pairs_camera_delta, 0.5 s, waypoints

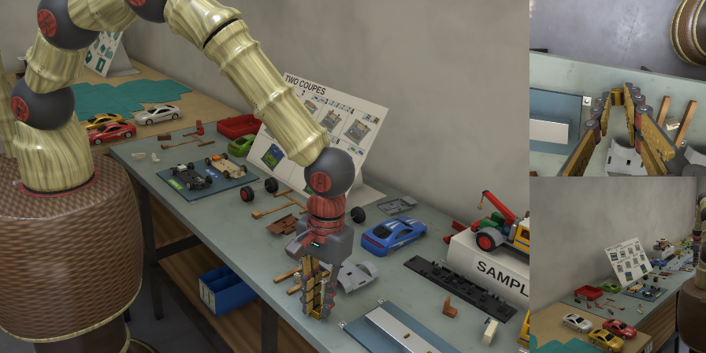R 102 240 891, -1 89 45, -75 -31 59, 19. Base. Camera 647, 1 -89 -46

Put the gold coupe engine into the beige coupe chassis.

position x=-1 y=-36 z=-14 grip=-19 | base forward=+0 left=+0 turn_left=+0.0
